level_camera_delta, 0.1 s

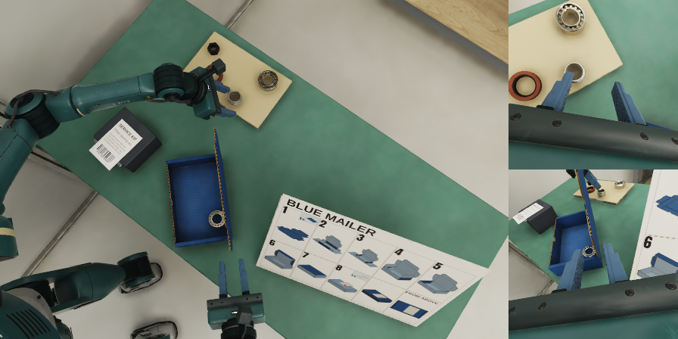R -47 897 -16, -12 42 90, 99 0 13, 30. L -68 971 393, 53 84 12, 24 -1 -97, 58. Base. Camera 1058, 0 98 22, 100 0 0

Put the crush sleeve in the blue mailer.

R500500500 L503500502500499500500 B500500500
